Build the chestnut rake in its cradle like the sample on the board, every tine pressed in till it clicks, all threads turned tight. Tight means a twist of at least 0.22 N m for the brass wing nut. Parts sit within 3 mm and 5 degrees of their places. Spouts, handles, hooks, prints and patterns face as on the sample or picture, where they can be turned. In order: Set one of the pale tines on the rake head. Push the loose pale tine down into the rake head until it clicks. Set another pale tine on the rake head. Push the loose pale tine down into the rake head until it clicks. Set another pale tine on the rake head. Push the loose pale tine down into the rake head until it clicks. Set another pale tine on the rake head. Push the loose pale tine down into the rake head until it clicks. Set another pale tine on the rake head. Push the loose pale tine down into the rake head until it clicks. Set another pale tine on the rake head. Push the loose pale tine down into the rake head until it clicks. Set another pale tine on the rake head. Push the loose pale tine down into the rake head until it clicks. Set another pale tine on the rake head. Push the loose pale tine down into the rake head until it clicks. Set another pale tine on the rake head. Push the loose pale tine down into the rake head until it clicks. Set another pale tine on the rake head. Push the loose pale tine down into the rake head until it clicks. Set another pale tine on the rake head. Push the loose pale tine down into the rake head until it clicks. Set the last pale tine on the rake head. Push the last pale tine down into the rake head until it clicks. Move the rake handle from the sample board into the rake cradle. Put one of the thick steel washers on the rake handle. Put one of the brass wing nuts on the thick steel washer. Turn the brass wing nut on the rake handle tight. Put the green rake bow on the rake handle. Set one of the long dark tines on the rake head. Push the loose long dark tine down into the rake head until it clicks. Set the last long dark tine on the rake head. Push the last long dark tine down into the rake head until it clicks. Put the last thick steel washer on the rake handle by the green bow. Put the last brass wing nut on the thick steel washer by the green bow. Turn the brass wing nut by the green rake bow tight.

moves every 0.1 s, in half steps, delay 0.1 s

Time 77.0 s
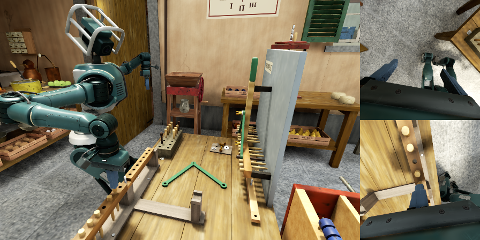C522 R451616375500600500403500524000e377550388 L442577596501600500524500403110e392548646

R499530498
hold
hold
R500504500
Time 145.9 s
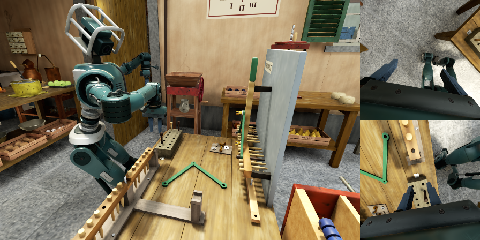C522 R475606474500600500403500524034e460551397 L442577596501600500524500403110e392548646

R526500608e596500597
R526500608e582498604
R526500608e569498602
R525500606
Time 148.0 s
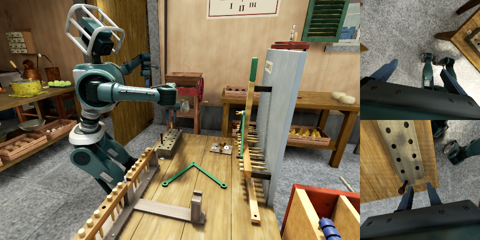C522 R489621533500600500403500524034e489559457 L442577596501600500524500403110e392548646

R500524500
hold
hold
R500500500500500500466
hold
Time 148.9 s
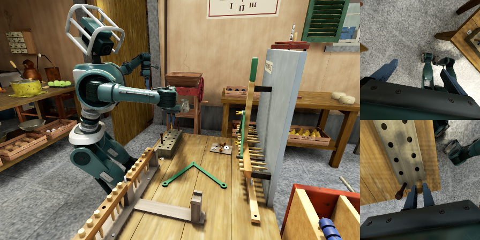C522 R489624533500600500403500524014e488561457 L442577596501600500524500403110e392548646

R500496500
R500476500
R500452500
R500424500
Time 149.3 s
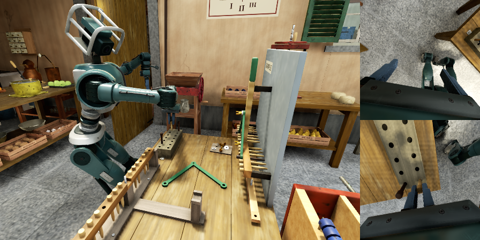C522 R489620533500600500403500524014e489558457 L442577596501600500524500403110e392548646

R499404498e504446498
R497398490e501442493
R494402479e498446479
R489420452
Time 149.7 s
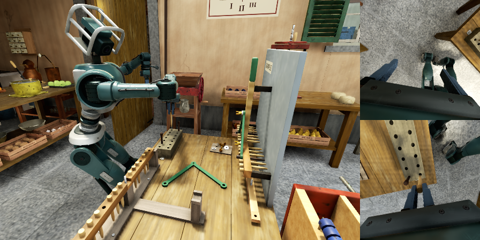C522 R488601531500600500403500524014e489547455 L442577596501600500524500403110e392548646

R483440426
R479464410
R475486403
R475498398
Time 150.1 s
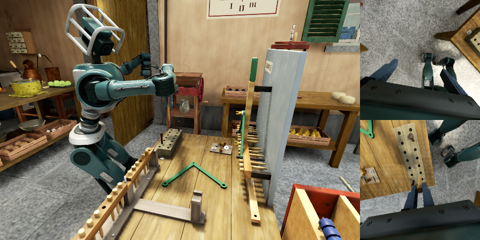C522 R484589515501600501403501524014e486543437 L442577596501600500524500403110e392548646

R474502396
R475502398
R475502398
R475502398
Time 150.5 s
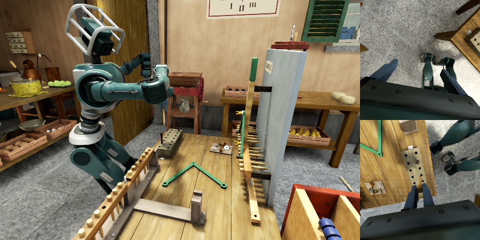C522 R479589493501600501403501524014e476545415 L442577596501600500524500403110e392548646

R474502396
R474500396
R475500398
R475500398
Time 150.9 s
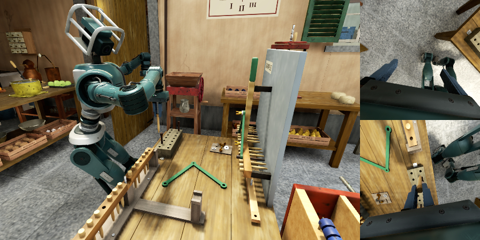C522 R474589471501600501403501524014e458548395 L442577596501600500524500403110e392548646

R476500400
R477502406
R481508418
R486520442
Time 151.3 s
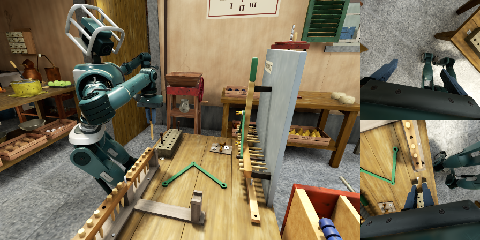C522 R469590449501600500403500524014e433550383 L442577596501600500524500403110e392548646

R493528463
R498520483
R500508496
hold
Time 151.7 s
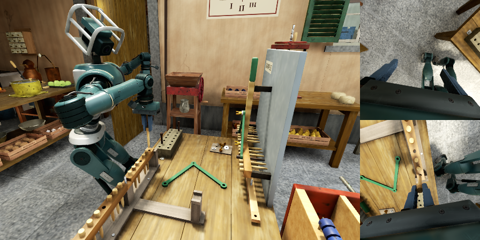C522 R468594444500600500403500524014e426550381 L442577596501600500524500403110e392548646

hold
R500500500
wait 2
R498510501
R499520503
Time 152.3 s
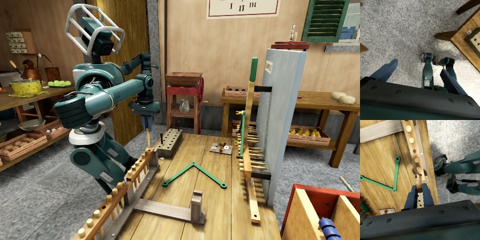C522 R468594444501600500403501524014e426550381 L442577596501600500524500403110e392548646

R499524503
R498526501
R500532500
R500538500
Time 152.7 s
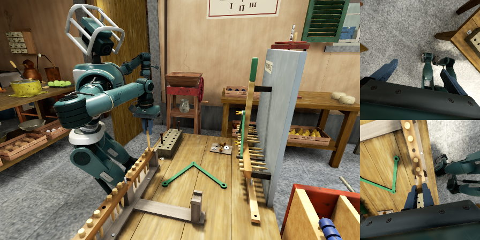C522 R467600444500600500403500524014e426550381 L442577596501600500524500403110e392548646

R500538500
R500536500500500500510
R500522500500500500509
hold
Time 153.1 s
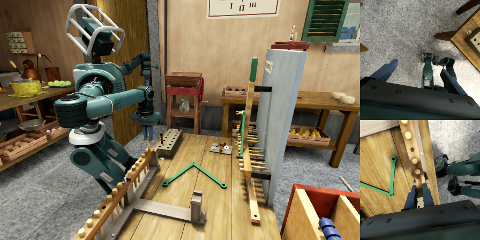C522 R467608444500600500403500524023e426550381 L442577596501600500524500403110e392548646

hold
R500498500
R500484500
R500470500
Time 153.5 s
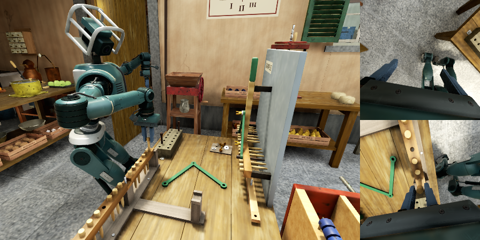C522 R467606444500600500403500524023e426550381 L442577596501600500524500403110e392548646

R500462500
R502464499
R502478499
R500492500
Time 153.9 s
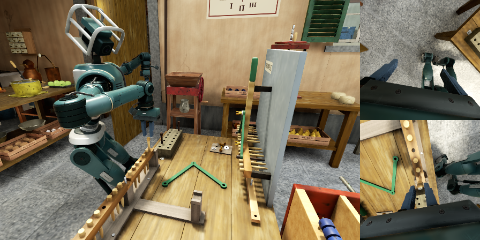C522 R468600444500600500403500524023e426550381 L442577596501600500524500403110e392548646

hold
R500500500500500500477
hold
hold
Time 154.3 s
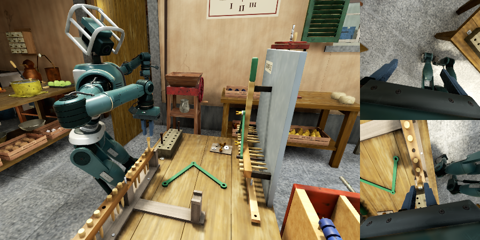C522 R467600444500600500403500524013e426550381 L442577596501600500524500403110e392548646

hold
hold
hold
R500504500
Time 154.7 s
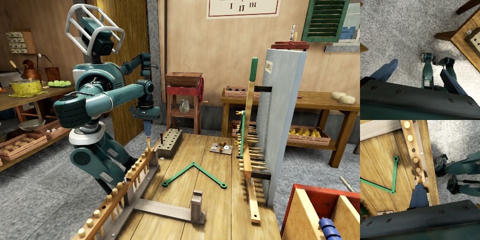C522 R468600444500600500403500524000e426550381 L442577596501600500524500403110e392548646

R500520500
R500540500
R500552500
R500558500
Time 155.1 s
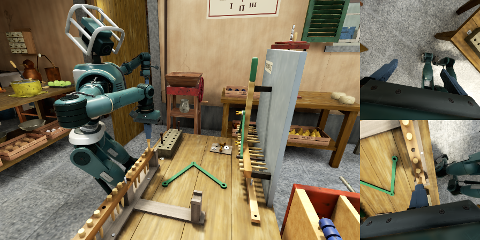C522 R468606444501600500403501524000e426550381 L442577596501600500524500403110e392548646

R499564498
R499562498
R499552498
R499540498
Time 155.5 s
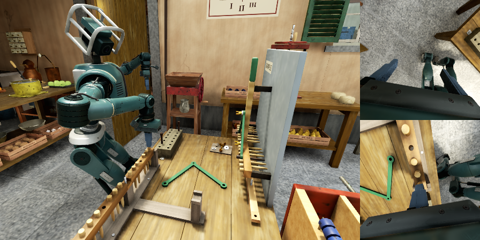C522 R467616444501600500403501524000e427550381 L442577596501600500524500403110e392548646

R499528498
hold
hold
hold
R499496498e499506498
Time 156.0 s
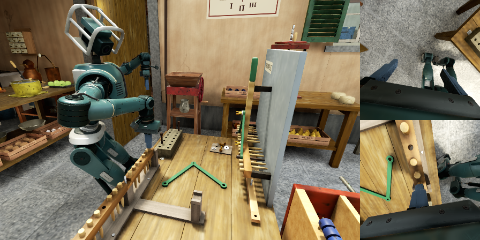C522 R467616444501600500403501524000e427550381 L442577596501600500524500403110e392548646

R499460498501502502540e493508499 Le499496503
R502418499500512500540
R498398501500522500540
R498408501500532500532
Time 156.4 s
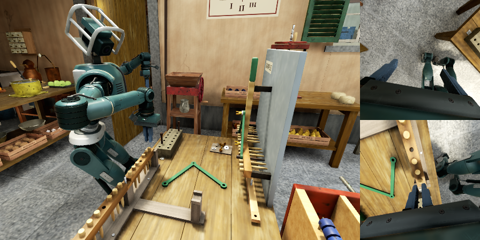C522 R467600444501600500406501534024e426551381 L442577596501600500524500403110e392548646

R502428499500540500500
R502458499501560502500
R500484500501580502500
R500498500498596501500
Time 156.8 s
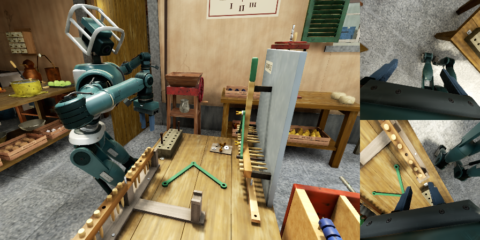C522 R467592444500600500427500568042e427550382 L442577596501600500524500403110e392548646

R500500500498606501500
R500500500500610500500
R500502500500612500500
R500502500500612500500
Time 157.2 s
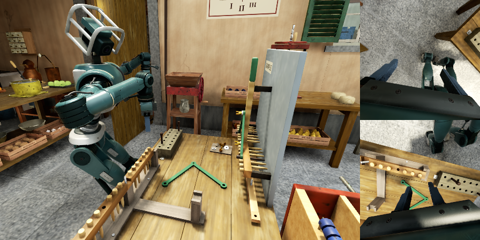C522 R467592444500600500508500600042e427550382 L442577596501600500524500403110e392548646

R500500500500612500500
R500500500500612500500
R500500500500610500500
R500500500500610500500e504504500
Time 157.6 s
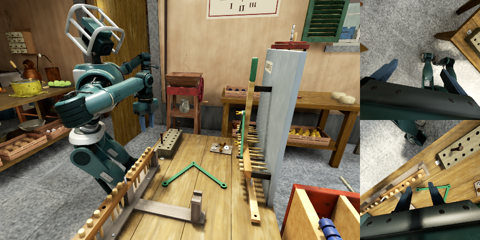C522 R467592444500600500578500562042e427550381 L442577596501600500524500403110e392548646

R500500500500610500500
R500500500500604500500
R500500500498594501500
R500500500498576501500
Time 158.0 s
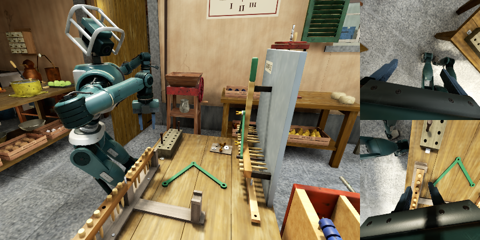C522 R467592444500600500600500502042e427550382 L442577596501600500524500403110e392548646

R500500500500554500500
R500500500502530499500
hold
hold
